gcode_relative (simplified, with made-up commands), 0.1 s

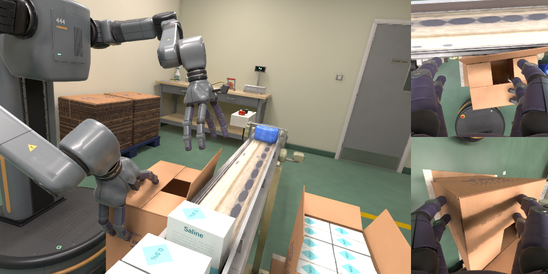R 598 -308 652, 3 58 -82, 4 82 58, 145, tips 22 -78 177, 22 86 176, -22 86 176, -22 -77 176. L 741 -124 822, 31 -7 -95, -21 -98 0, 151, tips 22 88 176, 22 -88 176, -22 -88 176, -22 87 176. Camera 886 -823 1031, -21 94 -28, 96 25 12

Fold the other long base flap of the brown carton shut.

T1 G91 G1 X0.0 Y0.0 Z0.0 A0.0 B0.0 C0.0 S129.8
T2 G91 G1 X20.2 Y-1.8 Z4.5 A0.4 B-1.7 C-1.7 S151.3
